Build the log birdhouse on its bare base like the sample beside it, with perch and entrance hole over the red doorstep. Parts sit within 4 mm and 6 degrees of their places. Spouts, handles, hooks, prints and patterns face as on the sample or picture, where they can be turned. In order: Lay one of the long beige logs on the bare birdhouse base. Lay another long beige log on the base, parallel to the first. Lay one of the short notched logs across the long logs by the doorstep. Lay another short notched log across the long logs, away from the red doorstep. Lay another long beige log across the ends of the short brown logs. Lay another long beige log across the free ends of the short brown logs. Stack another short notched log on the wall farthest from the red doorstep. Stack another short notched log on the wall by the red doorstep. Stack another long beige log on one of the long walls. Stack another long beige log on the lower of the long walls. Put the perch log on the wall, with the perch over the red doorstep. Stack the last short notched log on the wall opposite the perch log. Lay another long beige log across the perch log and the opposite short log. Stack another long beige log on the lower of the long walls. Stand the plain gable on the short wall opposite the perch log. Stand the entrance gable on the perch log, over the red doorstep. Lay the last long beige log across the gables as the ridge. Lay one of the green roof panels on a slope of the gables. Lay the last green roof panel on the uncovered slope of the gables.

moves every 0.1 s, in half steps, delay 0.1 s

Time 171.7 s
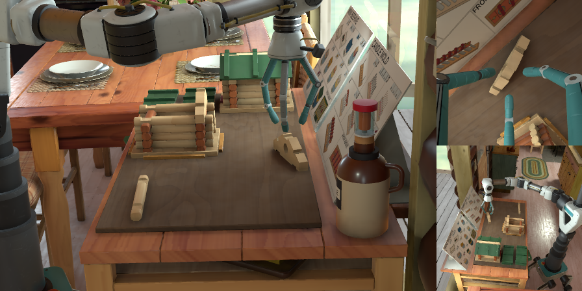C521 R538632631499600500405500470053t500467699i528517700m472516699e462570585

hold
R496512502i498499499m501500500
R497528501498500499500t500505499i493496498m506496499
R497538501t500502500i498499500m502499500
R497540501t500503500i497498500m503498500
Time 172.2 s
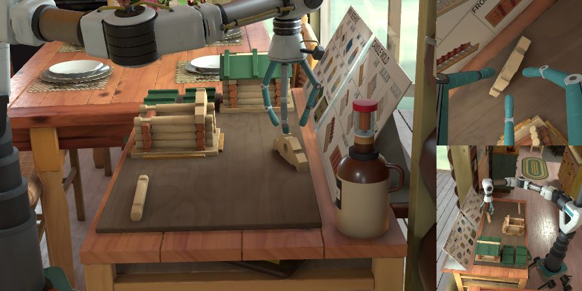C521 R538635631500600500405500470046t500470699i525514699m475514699e462571585

R496534502t500507499i491495498m509495498
R496526502t500501500i501500500m499500500
R497514501
Rt500496501
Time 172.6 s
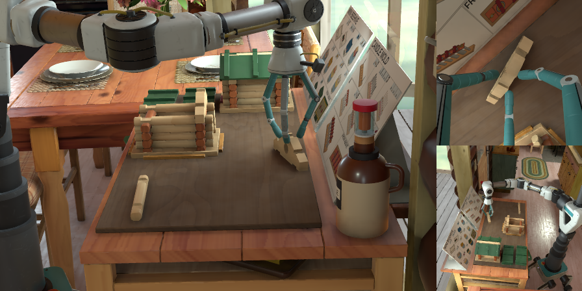C521 R538641631500600499405500470038t500474699i521512698m479512698e462573585

hold
hold
Rt500504501i496498500m504498500
Rt500503501
Rt500503501
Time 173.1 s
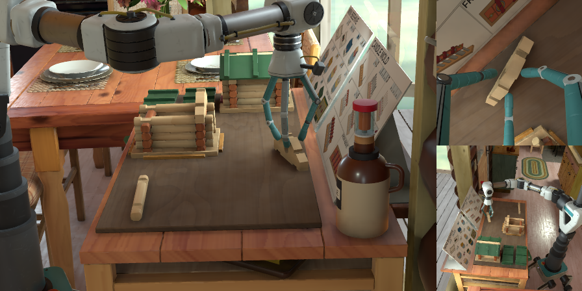C521 R538642631500600499405500470042t500473700i524514699m476513699e462573585

Rt500503501
Rt500504501
Rt500504501
Rt500505500
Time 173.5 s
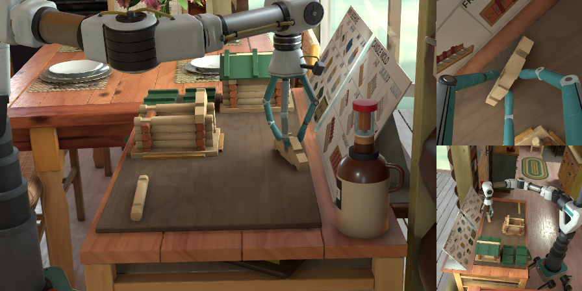C521 R538642631500600499405500470036t500477701i522512699m478512699e462573585

Rt500506499
Rt500507499
Rt500506499
Rt500506500i499499501m501499501
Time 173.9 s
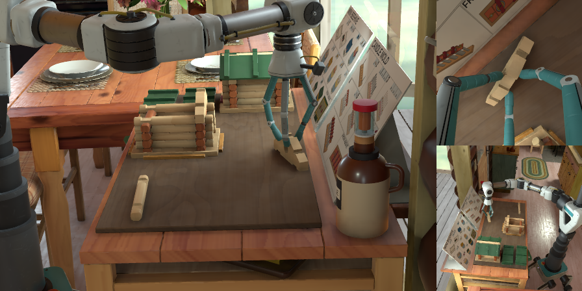C521 R538642631500600499405500470032t500483701i522513699m478513699e462573585

Rt500506500i499498501m501498501
Rt500507499i498496501m502496501
Rt500509498i498495500m502495500
R496492502t500510497i498493499m502494499
R496482502i500493498m501493498
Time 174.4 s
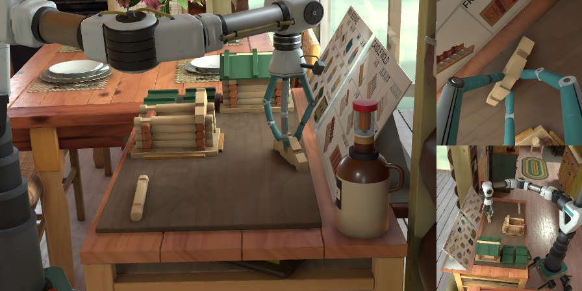C521 R538641631500600499405500470031t500484702i521513701m479513701e462573585

R491462504
R481436507500502500500
R460414515500504500500
R439402523500506500500
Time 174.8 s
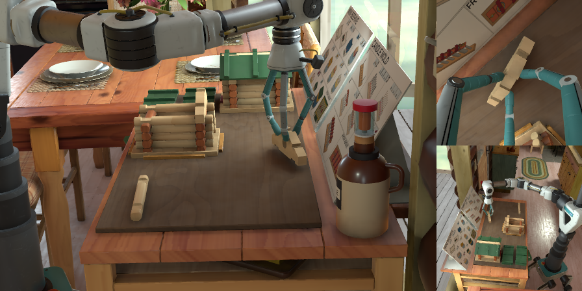C521 R537635632500600500404500471031t500484702i522513700m479513700e461570584

R418398529500508500500
R406400533499510502500
R399404538501510503500
R393410539500512504500
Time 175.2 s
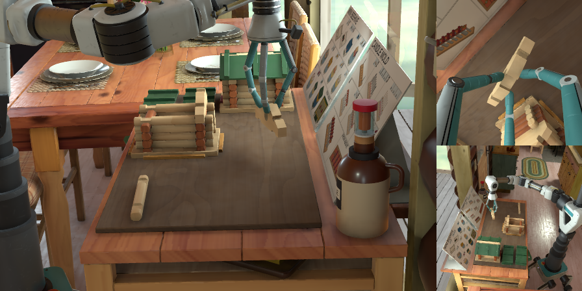C521 R524619636500600499403500475031t500484702i522513700m479513700e458566579

R389416542500514504500
R383426545500514504500
R377442546500516504500e486484484
R372462547500516504500
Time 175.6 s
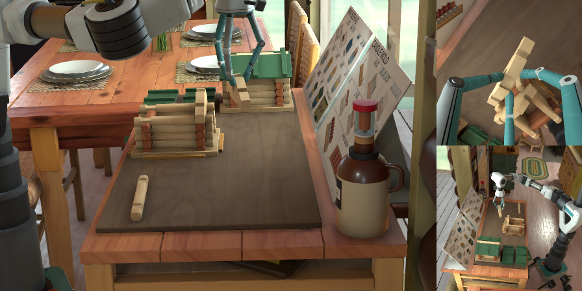C521 R506606643499600500401499483031t500484702i522513700m479513700e456563577

R368480550500516504500
R365498550500516504500
R368514550500516504500
R371530549500516504500
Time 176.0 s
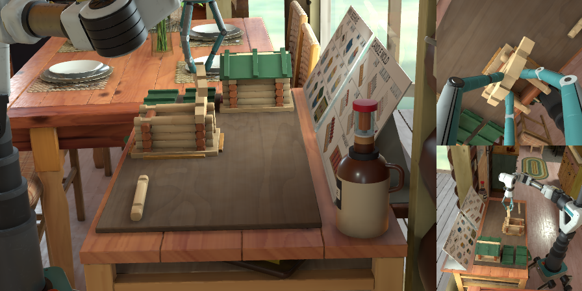C521 R484603651498600499400498492031t500484702i522513700m479513700e455563576

R377544546501514503500
R386556542501512503500
R406556533501510503500
R430548525
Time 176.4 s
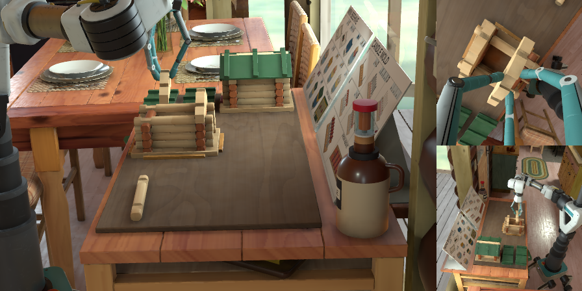C521 R465611659497600499400497500031t500484702i522513700m479513700e455565576

R456532517501504503500
hold
hold
hold
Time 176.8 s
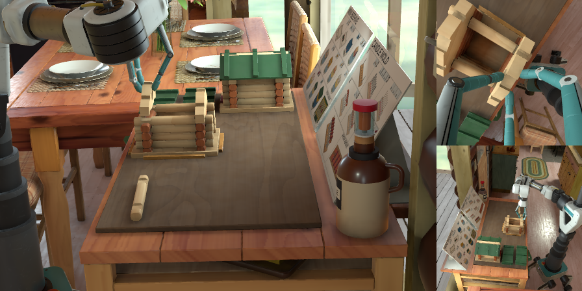C521 R458616661496600499400496502031t500484702i522513700m479513700e456566577

R496498502
hold
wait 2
R497506501500502496500
R494512501501504491500
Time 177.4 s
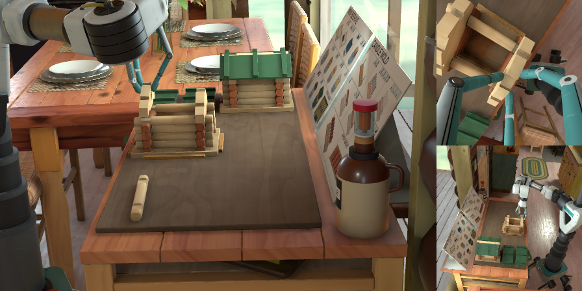C521 R458617661496600500400496503031t500484702i522513700m479513700e456566577

R494518501501504491500
R494520501500502493500
R496518502
R499514502
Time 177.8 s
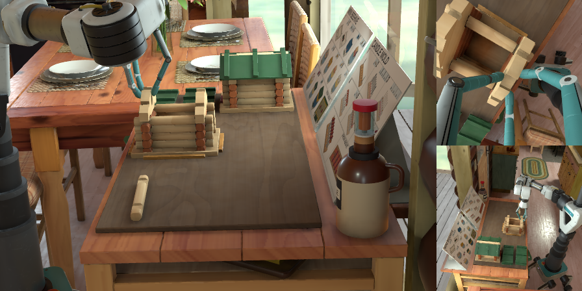C521 R458620661500600500400500504031t500484702i522513700m479513700e455567576

R497508501
hold
hold
hold
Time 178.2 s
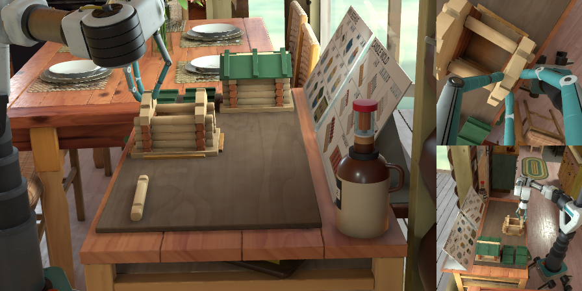C521 R458622661500600500400500504031t500484702i522513700m479513700e455568575

hold
hold
R499500502
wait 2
Rt500507498i499500500m500499500
R496502502t500502499i499500500
R496500502t500499500i501500500m499500500
R496496502t500498500i502499500
R496486502t500498500i503500500m498500500
R497474501t500498500i503501500m497501500
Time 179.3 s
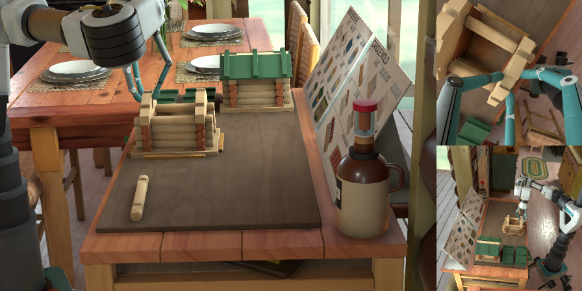C521 R458622661500600500400500504034t500483702i522514700m478514700e455568576

R498460496t500494499i505502500m494502500e492482490
R497452489t500486499i509505500m491505500
R497456470t500486498i509505500m491505500
R497466448500498500500t500491499i505503500m495503500
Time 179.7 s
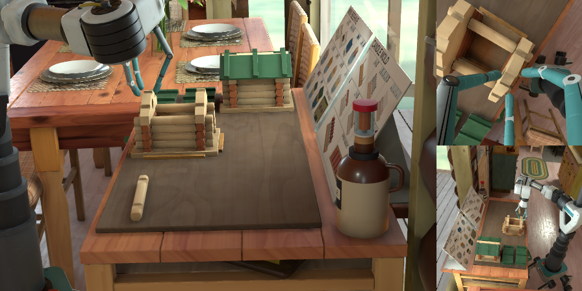C521 R458616660501600500400501504051t500472701i530517700m471517700e454565574

R497480418t500498499i501500500m499500500
R497488395500498500500i498499500m502498500
R498494379500498500500i497498500m503497500
R498498371i496498500m504498500
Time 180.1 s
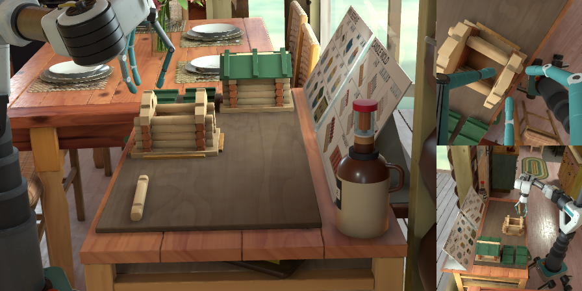C521 R458613647500600500400500503058t500467700i532518700m469518700e438564561

R499508370500496500500
R496520370
R497534373497496501500e344490443
R498546379e353496456
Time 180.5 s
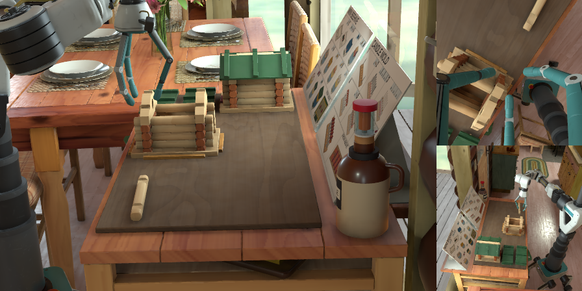C521 R458615625500600501400500501053t500467700i529517700m472517700e413562548

R499558384498496499500
R498566386
R497570387
R497572387498498499500
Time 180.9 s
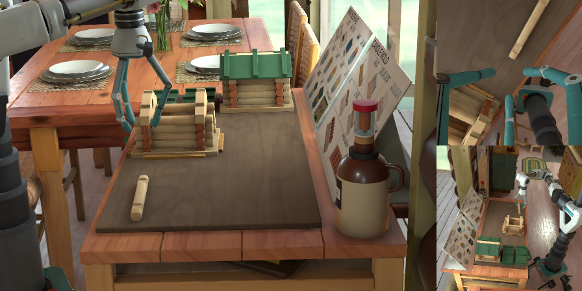C521 R458625605500600501400500499053t500467700i529517700m472517700e392561544

R498570393e415496497
R498566405498498499500e434500499
R499554426e455504500
R498540450
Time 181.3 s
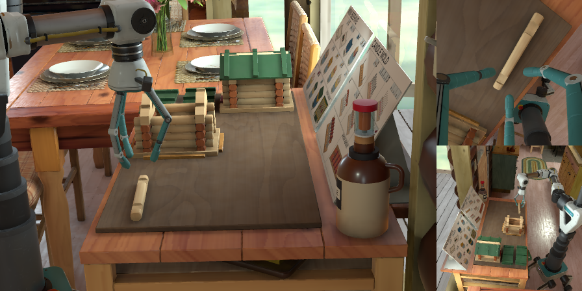C521 R458637588500600500400500498053t500467700i529517700m472517700e380560544

R498524473
hold
hold
hold
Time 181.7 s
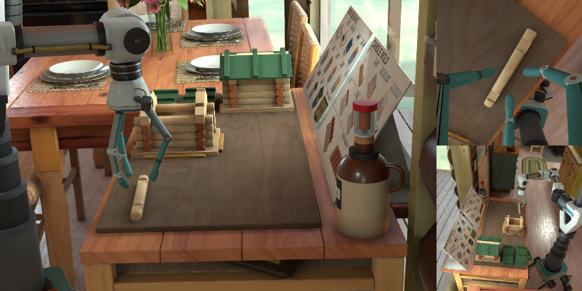C521 R458641583500600500400500498053t500467700i529517700m472517700e378561544

hold
hold
R499496502
R501496503
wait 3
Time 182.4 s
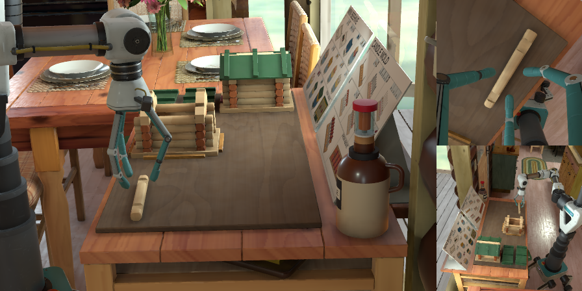C521 R459641583500600500400500498053t500467700i529517700m472517700e378560544

hold
R498512503t500502499i498499499m502498499
R496526502500498500500t500506499i492495498m508495498
R496538502t500502500i498499500m502498500
R497540501t500502500i497498500m503498500
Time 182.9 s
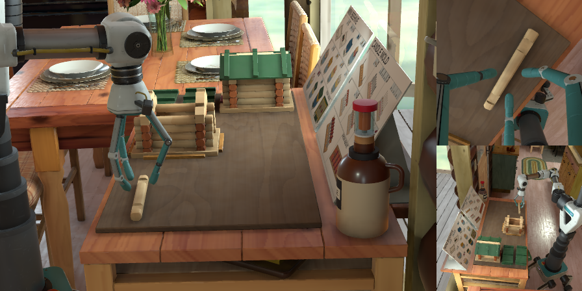C521 R459644583500600500400500498042t500472699i523514698m477513699e379560544

R499534502t500499501i502501501m497501501
R499526502
R499514502
hold
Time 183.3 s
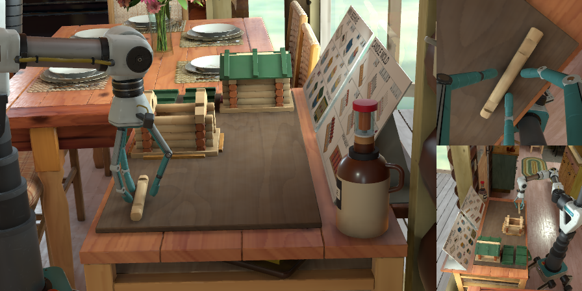C521 R459650583500600500400500497045t500471700i525515699m475514699e380560544

hold
hold
Rt500505500i496498500m504498500
Rt500503501
Rt500503501m504498500
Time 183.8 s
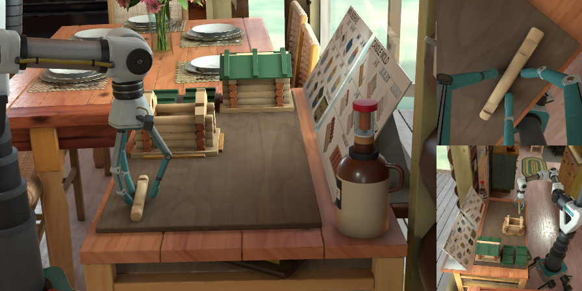C521 R459650583500600500400500497039t500474700i522513699m477513699e380560544

Rt500503501
Rt500504501
Rt500505500
Rt500506500
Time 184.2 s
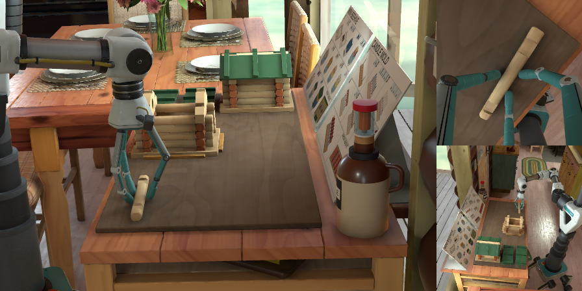C521 R459650583500600500400500497035t500478701i521513699m479512699e380560544

Rt500506499
Rt500506500
Rt500506499i500499500
Rt500506499i500498500
Rt500508499i500497500m500498500
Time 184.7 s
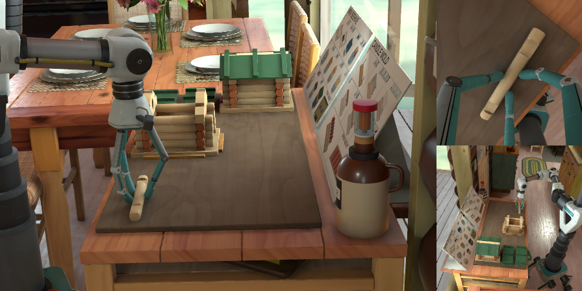C521 R459650583500600500400500497032t500483701i521514700m479513700e380560544

Rt500508498i500495500m500497500
Rt500509498i499494500m500495500
R497492501t500510497i499492499m500493499
R497480501
R499458506500494500500e497506501
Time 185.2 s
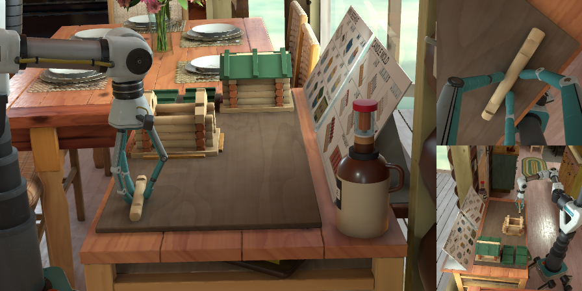C521 R459649583500600500400500497031t500485701i521513700m479513700e379560544

R502434513500484500500e500506500
R503410525500470500500e507504500
R505394541500460500500e523500500
R509384557500454500500e540502499
